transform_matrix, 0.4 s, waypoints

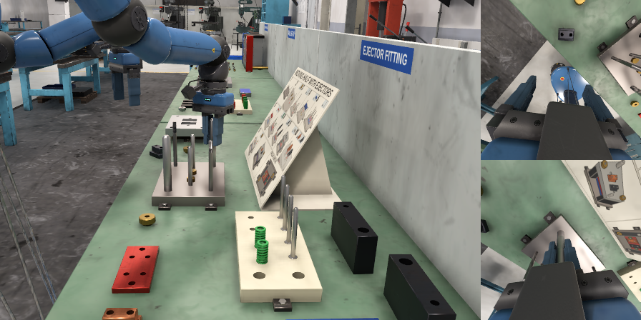R 573 -1 97, -1 0 -100, 42 -91 0, 17. L 439 223 182, 0 0 -100, 0 -100 0, 94. Base. Camera -37 -916 398, 58 76 -31, 80 -60 2
right matrix: 0.906 0.423 -0.013 0.573 0.423 -0.906 -0.002 -0.001 -0.013 -0.004 -1.000 0.097; gripper: 0.017
left matrix: 1.000 0.000 0.000 0.439 0.000 -1.000 0.000 0.223 0.000 0.000 -1.000 0.182; gripper: 0.094
base: 0.000 0.000 0.000

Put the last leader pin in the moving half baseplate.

right matrix: 0.906 0.423 -0.014 0.573 0.423 -0.906 -0.001 -0.001 -0.013 -0.005 -1.000 0.095; gripper: 0.055
left matrix: 1.000 0.000 0.000 0.440 0.000 -1.000 0.000 0.223 0.000 0.000 -1.000 0.182
